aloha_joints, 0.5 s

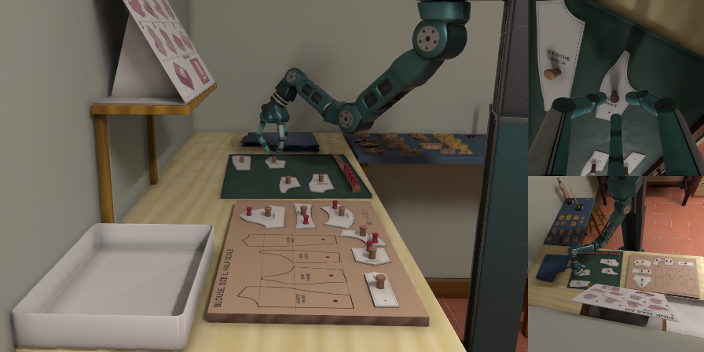R joints 31 42 76 24 -86 145, 578 -245 57, -1 0 -100, -99 -17 1, 34, tips 0 -25 153, 22 13 153, -22 13 152. Torso joints 593. Base. Camera 94 1479 455, 28 -92 -27, -96 -29 0
[0.538, 0.728, 1.335, 0.427, -1.507, 2.533, 0.23, 0.000, -0.025, 0.153, 0.022, 0.013, 0.153, -0.022, 0.013, 0.152, 0.593, 0.000, 0.000, 0.000]

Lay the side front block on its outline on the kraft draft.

[0.533, 0.707, 1.309, 0.426, -1.460, 2.515, 0.16, 0.000, -0.019, 0.153, 0.017, 0.010, 0.153, -0.018, 0.011, 0.152, 0.593, 0.000, 0.000, 0.000]
